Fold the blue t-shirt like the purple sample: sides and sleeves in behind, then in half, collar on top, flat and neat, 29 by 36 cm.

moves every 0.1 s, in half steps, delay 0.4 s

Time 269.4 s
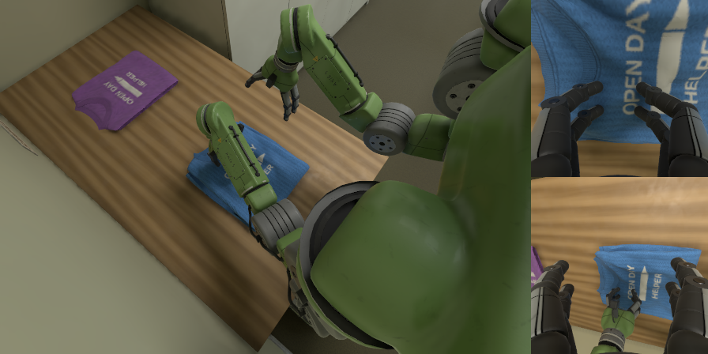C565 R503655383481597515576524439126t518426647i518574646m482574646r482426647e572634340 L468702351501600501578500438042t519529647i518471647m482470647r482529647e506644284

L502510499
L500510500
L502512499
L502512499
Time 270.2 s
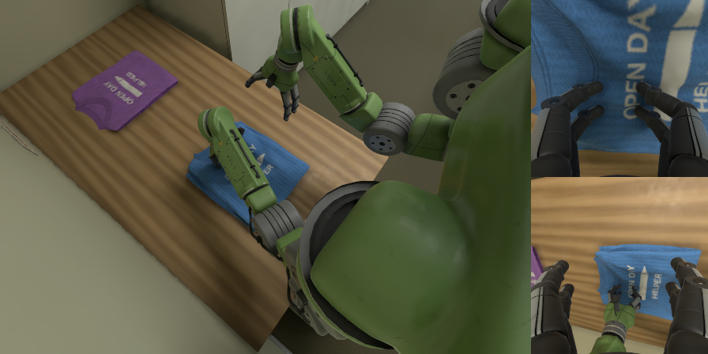C565 R503655383481597515576524439126t518426647i518574646m482574646r482426647e572634340 L468707351501600501578500437042t519529647i518471647m482471647r482529647e506646284

L500500500
L502500499t500500499m500499500
hold
hold
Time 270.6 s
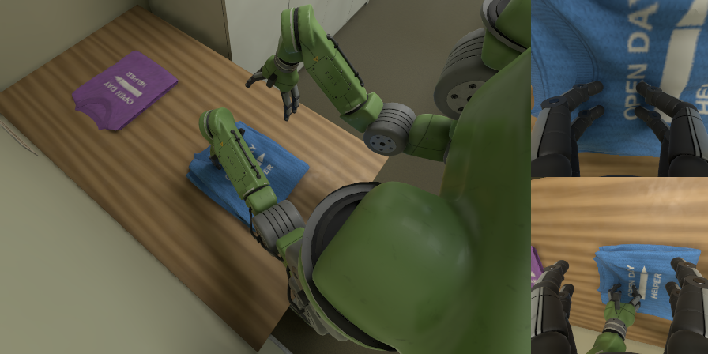C565 R503655383481597515576524439126t518426647i518574646m482574646r482426647e572634340 L468708351500600500578500437041t519529647i518471647m482472646r482530646e506646284

Lr500499500
hold
Lr500499501
L500500497t500504500i500496500m500495500r500503501
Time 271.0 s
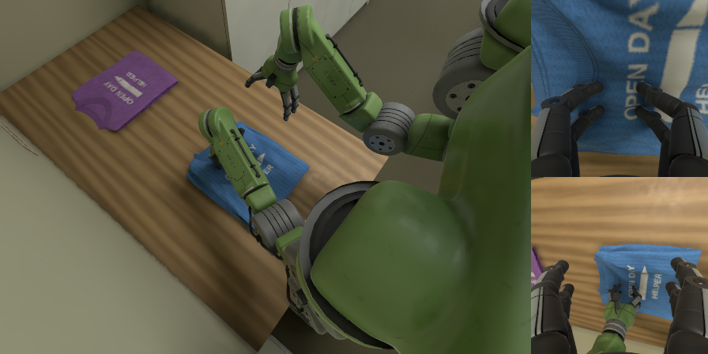C565 R503655383481597515576524439126t518426647i518574646m482574646r482426647e572634340 L468707351501600500578500437041t519529646i518471647m482472646r482530646e506646284

L500492497t500510501i500491500m500488500r500510501
L502482499t500515501i500485500m500480500r500518500
L500474500t500517500i500482500m500474499r500526499
L500468500t500518500i500481500m500480499r500526498
L500462497t500515500i500484500m500488500r500515499
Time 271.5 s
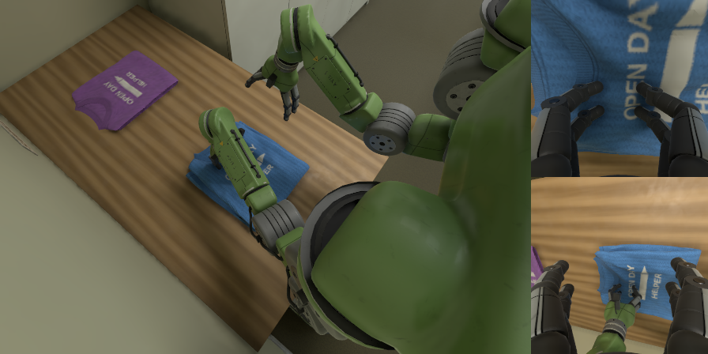C565 R503655383481597515576524439126t518426647i518574646m482574646r482426647e572634340 L468707351501600500578500437045t519531646i518470647m482470646r482530647e506646284

L500458497r500505500
L500454497501500502500m500499501
L499452496502500503500
L496450488503500505500
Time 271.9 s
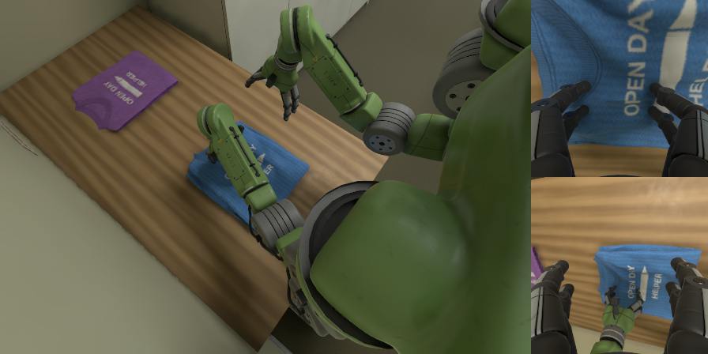C565 R503655383481597515576524439126t518426647i518574646m482574646r482426647e572634340 L468702351501600501578500437086t519552647i518449647m482444646r482557646e506644284

L492446479505500507500
L490446468506500508500
L486446463505498507500
L483446456505498507500
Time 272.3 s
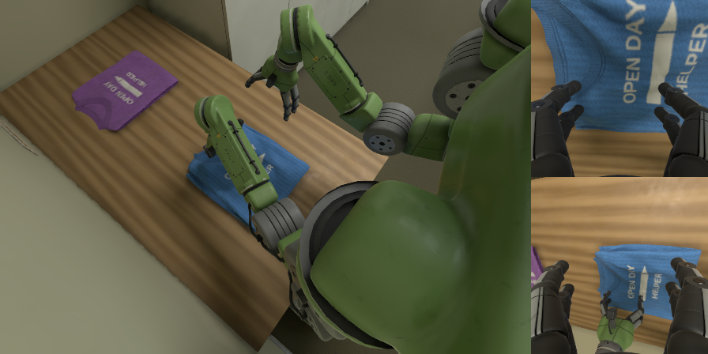C565 R503655383481597515576524439126t518426647i518574646m482574646r482426647e572634340 L467692350499600502578502437099t519558647i518442647m482442647r482558646e507640283

L481446452505500507500
L481450449503500505500
L480452448503500505500
L480456451502500506500e508492477
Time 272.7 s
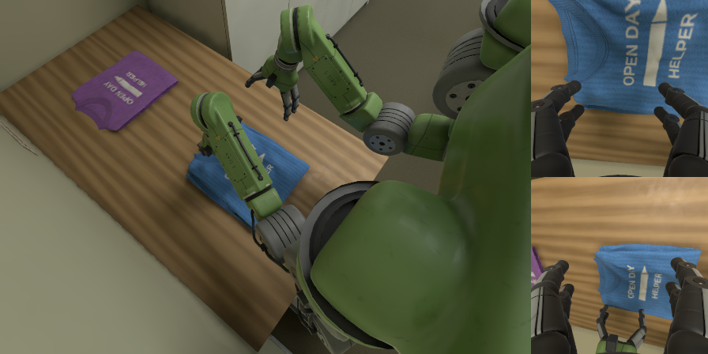C565 R503655383481597515576524439126t518426647i518574646m482574646r482426647e572634340 L465681344494600506578509438099t519558647i518442647m482442647r482558646e509638276

L481460452502500506500e506494481
L484466457502500503500e504496485
L487470465e502496489
L492484479
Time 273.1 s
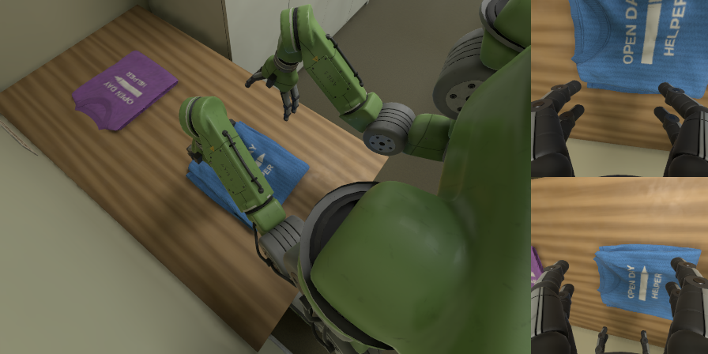C565 R503655383481597515576524439126t518426647i518574646m482574646r482426647e572634340 L460670333489599510578515439099t519558647i518442647m482442647r482558646e512636270

L497494492
L502500499498500501500
hold
hold
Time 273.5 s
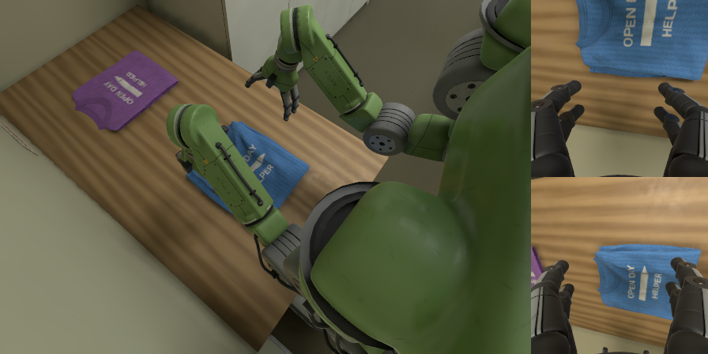C565 R503655383481597515576524439126t518426647i518574646m482574646r482426647e572634340 L457663325487598512577517439099t519558647i518442647m482442647r482558646e512635267

hold
R502500496t500501500i500499500m500499500r500501500 Lt500498499r500499500
R501510492499500498500t500506500i500493500m500493500r500507500 L506508498t500492499i500505499m500505499r500493500
R502520486498500497500t500512500i500488500m500488500r500512500 L512516496499500498500t500487499i500510499m500511499r500488500
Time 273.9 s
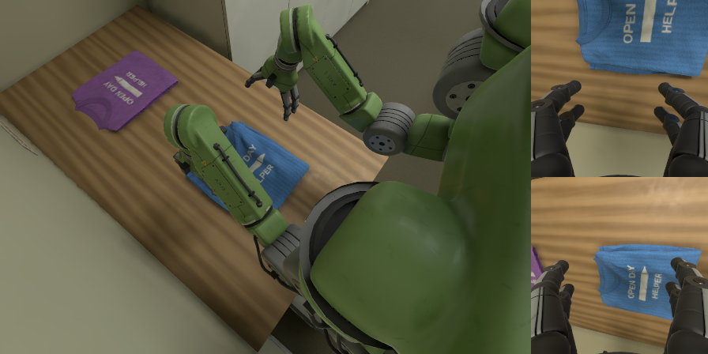C565 R503655383481597515576524439126t518426647i518574646m482574646r482426647e572634340 L457663325487599511577517439099t519558647i518442647m482442647r482558646e512635267

R503528480498500497500t500511500i500488500m500488500r500511500 L517524496t500490500i500511500m500511500r500488500
R505532477498500497500t500509500i500488500m500488500r500511500 L519526496498500497500t500494500i500512500m500513500r500488500
R506538474497500495500t500506500i500488500m500488500r500511500 L523530494498500497500t500497500i500513500m500513500r500488500
R505542472494500495500t500505500i500488500m500488500r500511500 L524532493497500495500t500497500i500512500m500512500r500488500
R505544469494500495500t500505500i500488500m500488500r500511500 L525536494497500495500t500495500i500512500m500512500r500488500
